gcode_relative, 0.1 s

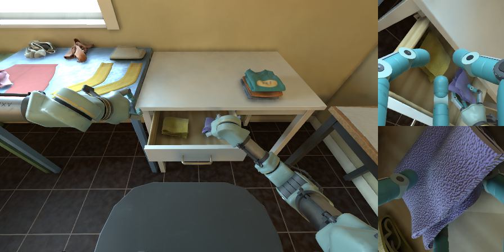R 597 -140 708, 64 -1 -77, -77 0 -64, 56, tips 0 -36 147, 31 18 146, -31 18 147. L 510 202 930, 76 -15 -64, 63 -11 77, 30, tips 0 23 147, 19 -11 147, -19 -11 147. Base. Head 0 49. Camera 103 1 1294, 66 0 -75, 0 -100 0

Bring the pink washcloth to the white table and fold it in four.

T1 G91 G1 X-3.1 Y-0.7 Z-0.7 A0.0 B0.4 C0.0 S56.0
T2 G91 G1 X0.0 Y0.0 Z0.0 A0.0 B0.0 C0.0 S29.3
